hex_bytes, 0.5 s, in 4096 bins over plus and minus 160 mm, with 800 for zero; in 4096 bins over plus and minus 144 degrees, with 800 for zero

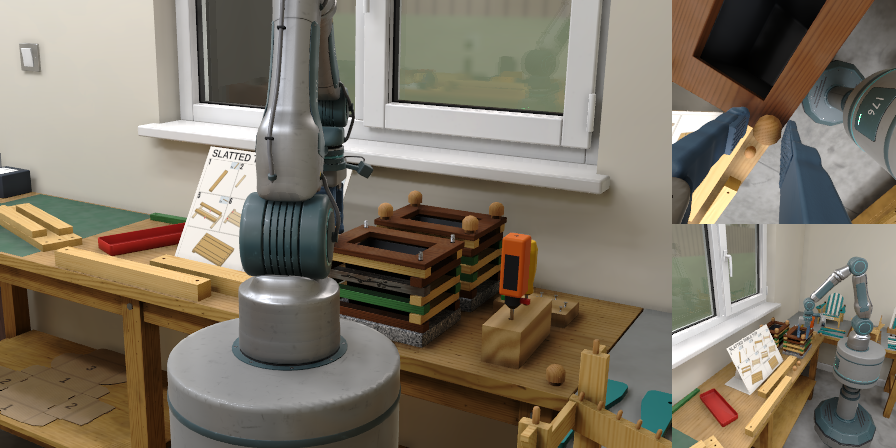R -16 462 1589, 0 100 -1, -27 -1 -96, 43. Base. Camera 647, 0 27 96, 100 0 0

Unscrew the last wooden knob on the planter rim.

7257718028047FFB94846800800800
